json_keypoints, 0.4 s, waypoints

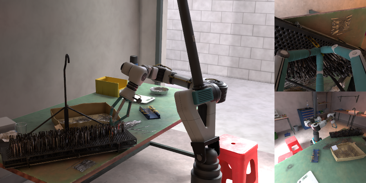R 368 342 166, 13 50 -86, 32 80 51, 0, tips 0 -4 199, 7 2 200, -8 3 200. Base. Camera -1056 1460 843, 71 -65 -27, -67 -74 1
{"arm": {"points": [352.8, 282.8, 268.8, 364.7, 334.1, 160.5, 371.3, 350.4, 170.8], "thumb": [0.0, -4.3, 198.8], "index": [6.7, 2.4, 199.7], "middle": [-7.6, 3.3, 199.7]}, "base": [0.0, 0.0, 0.000]}

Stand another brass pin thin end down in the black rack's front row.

{"arm": {"points": [351.9, 283.2, 263.0, 363.8, 334.7, 154.8, 370.3, 350.7, 165.0], "thumb": [0.0, -3.6, 198.5], "index": [2.7, 1.3, 198.5], "middle": [-3.2, 1.6, 198.6]}}
